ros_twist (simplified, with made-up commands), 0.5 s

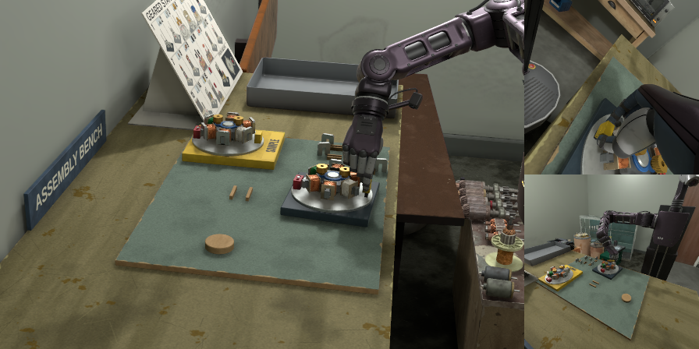R 356 -273 62, 0 0 -100, 3 100 0, 7, tips 13 26 104, 13 54 105, 6 38 53, -9 36 47, -18 35 42. Base. Camera 245 1136 734, 19 -88 -43, -97 -22 3

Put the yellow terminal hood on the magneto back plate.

twist: {linear: {x: 0.002, y: -0.002, z: -0.004}, angular: {x: 0.03, y: 0.03, z: 0.00}}
gripper: {position: 0.000}
thumb: {thumb_x: 0.000, thumb_y: 0.000, thumb_z: 0.000}
index: {index_x: 0.000, index_y: 0.000, index_z: 0.000}
middle: {middle_x: 0.000, middle_y: 0.000, middle_z: 0.000}
ring: {ring_x: 0.000, ring_y: 0.000, ring_z: 0.000}
little: {little_x: 0.000, little_y: 0.000, little_z: 0.000}
cmd_vel: {linear: {x: 0.000, y: 0.000}, angular: {z: 0.000}}
